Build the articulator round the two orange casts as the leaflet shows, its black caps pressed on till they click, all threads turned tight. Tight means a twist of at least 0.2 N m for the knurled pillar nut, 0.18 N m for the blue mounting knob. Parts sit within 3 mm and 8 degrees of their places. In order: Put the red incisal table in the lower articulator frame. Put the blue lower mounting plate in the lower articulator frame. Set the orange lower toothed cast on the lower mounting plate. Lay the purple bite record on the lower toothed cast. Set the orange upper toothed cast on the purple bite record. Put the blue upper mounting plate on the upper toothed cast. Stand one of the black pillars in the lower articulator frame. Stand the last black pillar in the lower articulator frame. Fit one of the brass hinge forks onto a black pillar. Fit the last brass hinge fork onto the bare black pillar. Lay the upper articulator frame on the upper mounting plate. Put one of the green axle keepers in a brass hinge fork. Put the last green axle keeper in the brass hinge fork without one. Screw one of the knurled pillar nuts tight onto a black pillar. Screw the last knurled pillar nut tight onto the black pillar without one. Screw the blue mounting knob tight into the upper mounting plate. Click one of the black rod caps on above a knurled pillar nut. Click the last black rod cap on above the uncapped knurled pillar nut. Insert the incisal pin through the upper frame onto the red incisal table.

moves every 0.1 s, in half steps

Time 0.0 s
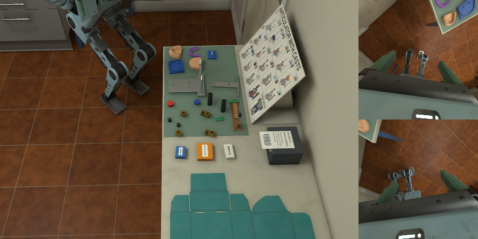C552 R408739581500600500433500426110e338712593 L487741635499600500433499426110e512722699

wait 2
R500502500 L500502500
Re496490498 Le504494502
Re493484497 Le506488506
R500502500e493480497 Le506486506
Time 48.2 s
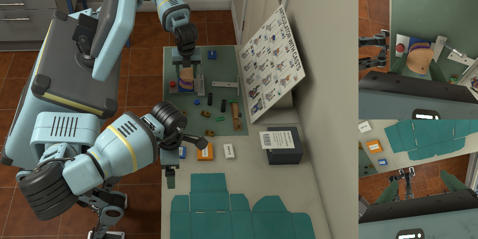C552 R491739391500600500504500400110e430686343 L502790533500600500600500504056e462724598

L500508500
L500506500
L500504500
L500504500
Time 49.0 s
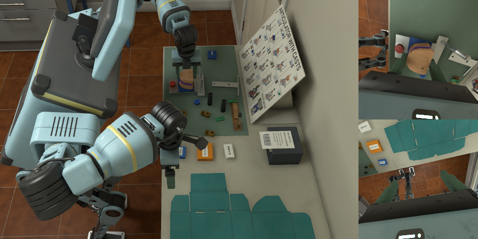C552 R491739391500600500504500400110e430686343 L502792533500600500600500504056e462725598

L500502500500500500508
hold
hold
L500488500
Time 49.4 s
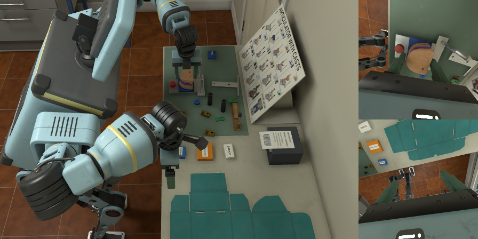C552 R491739391500600500504500400110e430686343 L502792533500600500600500504064e462725598

L500468500e496478498
L503444505
L509426514
L517426530500502500488
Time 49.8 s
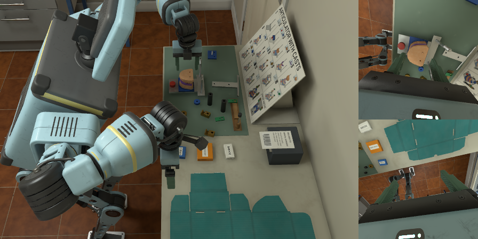C552 R491739391500600500504500400110e430686343 L503779535500600500600500504064e460720598

L529442550
L541468571500502500500
L551494588501504502500
L558514598e484516515
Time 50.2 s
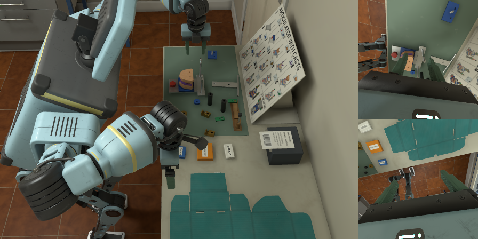C552 R491739391500600500504500400110e430686343 L513773552500600500600500502052e455720602

L559530600500504500500e488512510
L559540600
L558546598502504499500
L553552592
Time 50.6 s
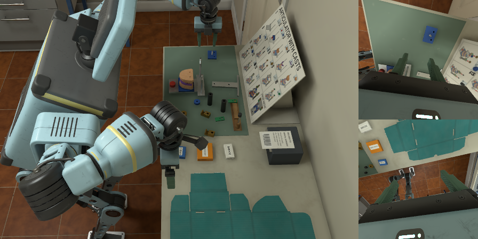C552 R491739391501600500504500400110e430686344 L525782574500600500600500499052e454724603

L547562582500502500500
L535562558500502500500
L518554529
L507536507
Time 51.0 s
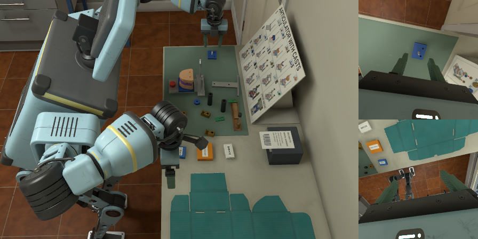C552 R491739391500600500504500400110e430686344 L531793584499600500600501498052e457730602

L503516501
hold
hold
L500512500
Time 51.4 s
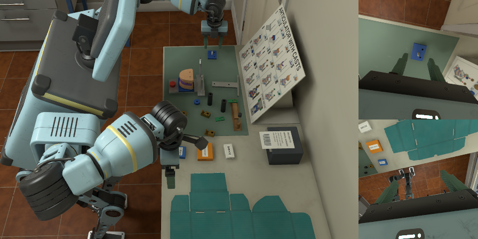C552 R491739391500600500504500400110e430686344 L532795584500600500600500498052e457730602

L500526500499502498500
L500540500
L500546500e502510499
L502540499
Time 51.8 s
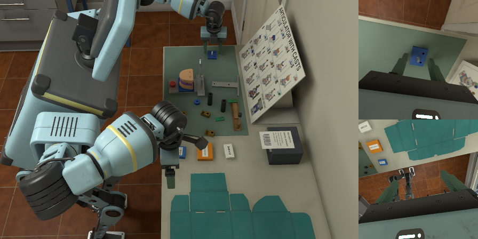C552 R491739391500600500504500400110e430686344 L531803584500600500600500497052e458733602

L502528499502500499482
L500516500
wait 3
L500500500500500500492
hold
hold
